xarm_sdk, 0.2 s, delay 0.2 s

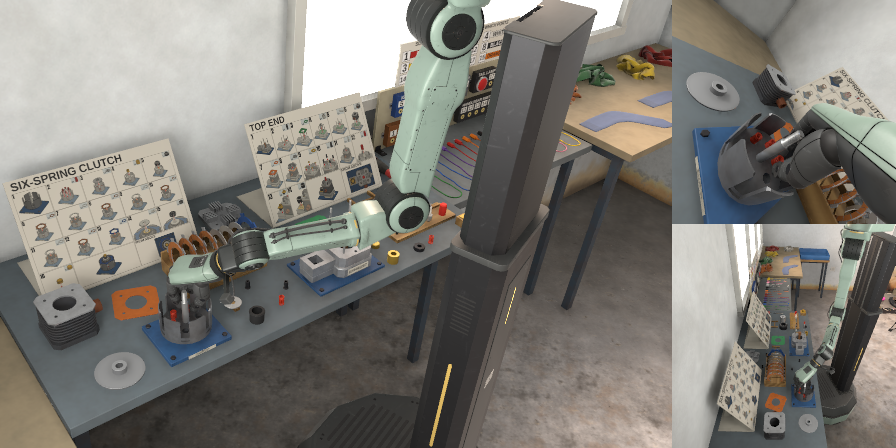R 459 325 69, 20 -10 -97, 92 36 15, 3, tips 20 41 149, 22 72 151, 8 54 75, -14 52 67. Base. Camera -424 1201 1178, 41 -71 -58, -84 -54 8
arm.set_servo_cartesian([458.6, 324.7, 69.4, 171.1, 9.7, 109.9])
arm.set_gripper_position(20)
arm.move_thumb(19.9, 41.1, 148.7)
arm.move_index(21.9, 72.2, 150.8)
arm.move_middle(8.4, 53.6, 75.3)
arm.move_ring(-13.5, 52.1, 67.3)
base.move(0.0, 0.0, 0.0)

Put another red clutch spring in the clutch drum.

arm.set_gripper_position(54)
arm.move_thumb(19.9, 38.1, 148.7)
arm.move_index(21.9, 75.4, 149.8)
arm.move_middle(8.4, 53.6, 77.3)
arm.move_ring(-13.5, 51.1, 70.3)
base.move(0.1, 0.0, 0.0)
